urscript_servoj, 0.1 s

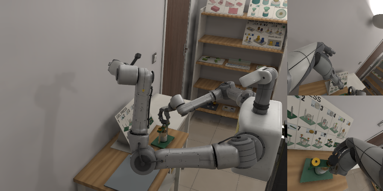R joints 36 71 -58 107 32 -70 91, 637 -460 179, -1 -1 -100, 82 -57 0, 43, tips 14 21 134, 26 80 135, 7 80 135, -11 47 60. L joints 71 35 3 105 75 -87 73, 651 109 768, -4 -89 -45, -98 13 -16, 104, tips 9 10 133, 25 -112 135, 7 -113 135, -11 -113 131. Torso joints 855. Base. Camera 102 1242 1252, 34 -83 -44, -92 -39 3
servoj([0.6364, 1.2358, -1.0095, 1.8631, 0.5527, -1.2171, 1.5824]) # right
rq_move(149) # right
set_thumb([0.014, 0.021, 0.134]) # right
set_index([0.026, 0.080, 0.135]) # right
set_middle([0.007, 0.080, 0.135]) # right
set_ring([-0.011, 0.047, 0.060]) # right
servoj([1.2415, 0.6185, 0.0479, 1.8333, 1.3008, -1.5216, 1.2828]) # left
rq_move(0) # left
set_thumb([0.009, 0.010, 0.133]) # left
set_index([0.025, -0.112, 0.135]) # left
set_middle([0.007, -0.113, 0.135]) # left
set_ring([-0.011, -0.113, 0.131]) # left
set_torso([0.855])
set_base([0.000, 0.000, 0.0000])

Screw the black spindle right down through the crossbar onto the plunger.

servoj([0.6266, 1.3466, -1.0501, 1.8389, 0.6830, -0.7765, 1.1071]) # right
rq_move(127) # right
set_thumb([0.013, 0.016, 0.134]) # right
set_index([0.026, 0.085, 0.135]) # right
set_middle([0.007, 0.086, 0.135]) # right
set_ring([-0.011, 0.045, 0.063]) # right
servoj([1.2411, 0.6179, 0.0471, 1.8294, 1.3002, -1.5205, 1.2796]) # left
